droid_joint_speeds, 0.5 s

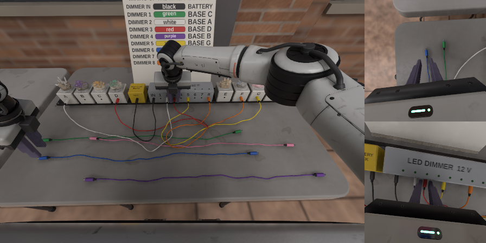R joints 89 -5 -105 51 -96 68 58, 618 37 51, 30 1 -95, 3 -100 0, 21. L joints 96 83 -104 117 -106 94 132, 353 473 82, -5 29 -95, 99 14 -1, 26. Torso joints 284. Base. Head 0 53. Camera 144 0 505, 61 0 -79, 0 -100 0

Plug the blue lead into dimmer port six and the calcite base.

[0.03, 0.02, 0.00, 0.06, 0.00, 0.02, 0.05, 0.85, 0.00, 0.00, 0.00, 0.00, 0.00, 0.00, 0.00, 0.80, 0.000, 0.000, 0.000, 0.000, 0.00, 0.00]
